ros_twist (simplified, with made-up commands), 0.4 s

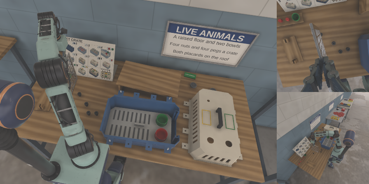R 454 238 407, 1 1 -100, 9 -100 -1, 5. Base. Camera -224 -267 1192, 58 5 -81, 16 -98 5

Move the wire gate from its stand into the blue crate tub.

twist: {linear: {x: 0.014, y: -0.239, z: 0.039}, angular: {x: -0.01, y: 0.00, z: -0.02}}
gripper: {position: 0.000}
cmd_vel: {linear: {x: 0.000, y: 0.000}, angular: {z: 0.000}}
